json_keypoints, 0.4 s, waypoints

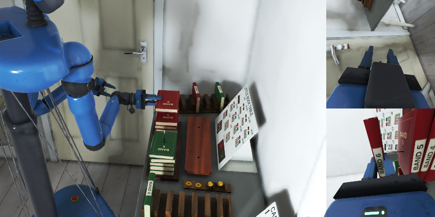R 549 -95 225, 77 -64 0, 0 0 -100, 24. L 431 228 158, 81 0 -58, -58 0 -81, 43. Base. Camera -314 -1332 1209, 48 67 -57, 82 -57 2
{"right": {"points": [456.6, -18.1, 224.8, 549.0, -94.6, 246.8, 549.0, -94.7, 203.1]}, "left": {"points": [332.9, 228.4, 227.8, 412.4, 228.1, 132.7, 448.7, 228.2, 183.6]}, "base": [0.0, 0.0, 0.000]}

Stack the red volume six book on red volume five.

{"right": {"points": [456.0, -18.3, 212.0, 548.4, -94.8, 223.0, 548.5, -94.9, 202.7]}, "left": {"points": [332.7, 228.4, 227.9, 412.2, 228.1, 132.8, 448.5, 228.2, 183.7]}, "base": [0.1, -0.1, 0.000]}
